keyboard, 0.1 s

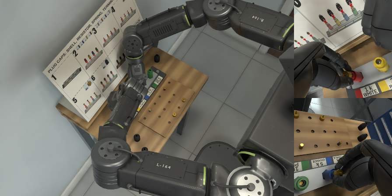R -46 1103 548, -3 98 19, 13 19 -97, 11, tips 12 26 105, 20 49 106, 5 50 105, -9 34 55, -18 33 50. L -112 1104 448, 18 98 -7, 92 -19 -35, 9, tips 13 -28 106, 20 -49 107, 5 -50 106, -8 -34 55, -18 -32 50. Base. Camera 1189, -2 92 39, 100 2 0

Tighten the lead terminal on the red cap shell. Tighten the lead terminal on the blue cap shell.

R> a1 e11 x11 little 0 0 -1 L> d1 w1 e10 x9 ring 0 0 -1 little 0 0 -1
